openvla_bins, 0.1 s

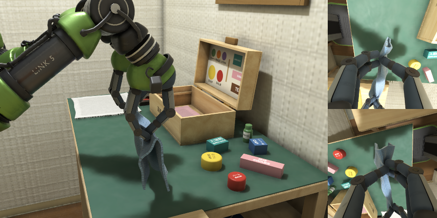R -23 43 594, 1 94 34, -97 8 -21, 0, tips 0 6 139, 12 14 145, -12 14 145. L -78 -10 741, 0 94 34, 94 -12 32, 0, tips 0 4 140, 12 -14 144, -12 -11 144. Base. Camera 397, 0 -94 -34

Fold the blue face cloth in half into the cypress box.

130 125 131 128 125 127 0 128 128 128 128 128 128 128 128 128 129 125 131 128 128 128 0 128 128 128 128 128 128 128 128 128 128 128 128
